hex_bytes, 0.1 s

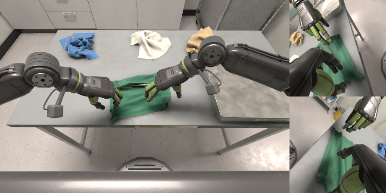R 72 445 276, -1 100 1, -100 -1 -7, 96, tips 15 -12 123, 23 105 124, 6 106 125, -10 40 68, -21 38 62. L -127 437 235, 1 100 0, -97 1 -26, 28, tips 15 -25 124, 24 -68 126, 6 -69 125, -10 -40 66, -22 -39 60. Base. Head 0 58. Camera 1325, 0 85 53, 100 0 0

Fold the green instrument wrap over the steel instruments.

8087F680F80E8037F23828008138007FF7DE7FE8007E280080080080080080080080A7F381680080280EA33800800800800800800800800800800800800800800800800800800800800
